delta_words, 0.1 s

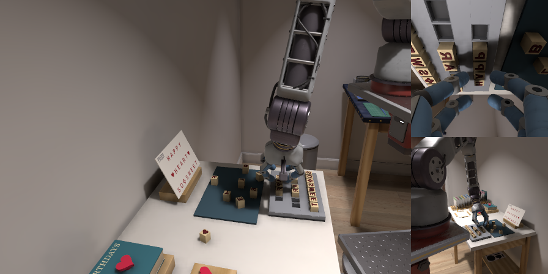R 186 428 705, 8 86 50, -98 -2 19, 27, tips 18 -21 146, 18 22 147, -18 19 146, -18 -19 146. Base. Camera 491, -2 40 92, 100 6 0

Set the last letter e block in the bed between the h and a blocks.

R left 5 up 5 near 4 cw 10 close 1t500499500i500499500m500501500r500499500 B500500500
